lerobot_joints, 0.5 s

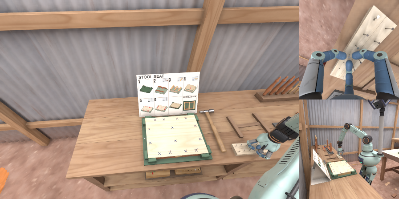R joints 55 51 98 8 28 -62, 279 -430 812, -1 0 -100, 100 -1 -1, 16, tips 0 -16 133, 14 8 133, -13 8 132. Torso joints 313. Base. Head -5 48. Camera 48 203 1564, 67 -6 -74, -9 -100 0
{"j1.pos": 55.3, "j2.pos": 51.2, "j3.pos": 98.3, "j4.pos": 8.2, "j5.pos": 28.3, "j6.pos": -61.9, "grip.pos": 11, "thumb_x.pos": 0.0, "thumb_y.pos": -15.8, "thumb_z.pos": 132.5, "index_x.pos": 14.3, "index_y.pos": 8.3, "index_z.pos": 133.0, "middle_x.pos": -13.3, "middle_y.pos": 7.7, "middle_z.pos": 132.2, "t1.pos": 313.1, "forward.pos": 0.0, "left.pos": 0.0, "turn_left.pos": 0.0, "pan.pos": -4.9, "tilt.pos": 48.1}

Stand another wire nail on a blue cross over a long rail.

{"j1.pos": 55.2, "j2.pos": 52.2, "j3.pos": 98.0, "j4.pos": 8.4, "j5.pos": 27.5, "j6.pos": -62.1, "grip.pos": 7, "thumb_x.pos": 0.0, "thumb_y.pos": -11.8, "thumb_z.pos": 132.6, "index_x.pos": 9.3, "index_y.pos": 5.4, "index_z.pos": 132.0, "middle_x.pos": -9.3, "middle_y.pos": 5.7, "middle_z.pos": 132.2, "t1.pos": 313.1, "forward.pos": -0.1, "left.pos": 0.0, "turn_left.pos": 0.0, "pan.pos": -4.9, "tilt.pos": 48.0}
